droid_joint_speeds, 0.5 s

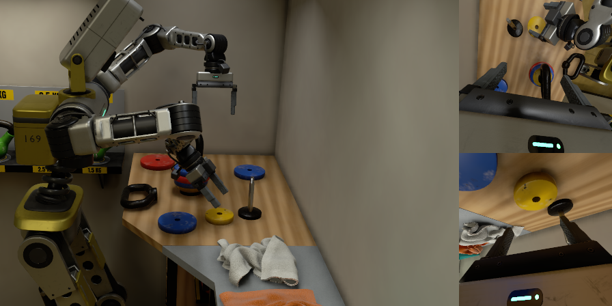R joints 103 5 -120 107 -123 82 -52, 462 -20 83, 64 -19 -75, 29 96 0, 95. L joints 132 38 -113 93 -51 83 -36, 440 136 310, 2 -21 -98, -100 -7 0, 110. Torso joints 426. Base. Camera 330 -1621 813, 9 94 -34, 100 -7 6

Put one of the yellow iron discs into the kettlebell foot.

[-0.09, -0.10, -0.03, -0.06, -0.04, 0.02, 0.08, 0.00, 0.00, 0.00, 0.00, 0.00, 0.00, 0.00, 0.00, 0.00, 0.000, 0.000, 0.000, 0.000]
